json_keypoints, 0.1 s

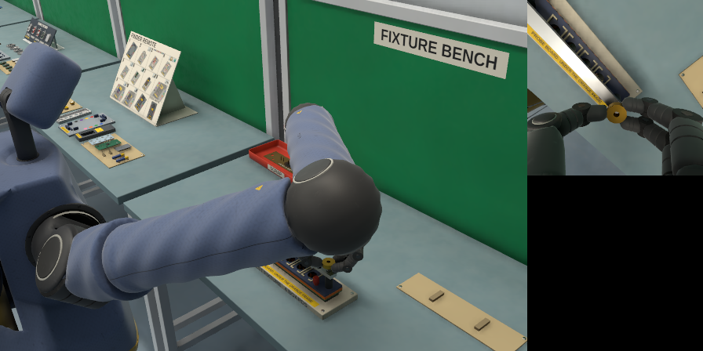R 572 -312 100, 0 0 -100, 79 -61 0, 19, tips 0 -22 158, 15 20 159, -15 18 159. Base. Camera -38 -1177 927, 41 77 -49, 87 -50 -5
{"arm": {"points": [571.4, -312.8, 219.8, 556.3, -300.6, 99.8, 586.8, -324.2, 99.7], "thumb": [0.0, -22.0, 157.6], "index": [15.2, 19.7, 159.3], "middle": [-15.2, 18.5, 159.2]}, "base": [0.0, 0.0, 0.000]}

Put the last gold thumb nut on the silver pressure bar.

{"arm": {"points": [571.4, -312.1, 215.3, 562.2, -304.3, 95.3, 581.2, -319.0, 95.3], "thumb": [0.0, -17.3, 155.6], "index": [15.2, 15.4, 157.5], "middle": [-15.2, 14.1, 157.5]}}
